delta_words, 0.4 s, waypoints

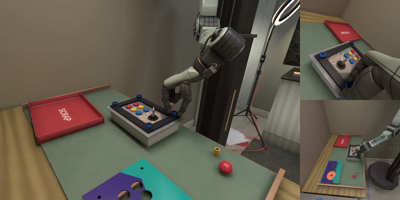R 92 272 520, 0 100 0, -85 0 52, 9, tips 19 35 149, 21 74 151, 7 53 90, -13 48 80. Base. Camera 1166, 1 41 91, 100 -3 0

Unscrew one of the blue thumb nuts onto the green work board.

R right 0 ccw 33 close 9t501515496i502486495m500500494r500500494 B500500500
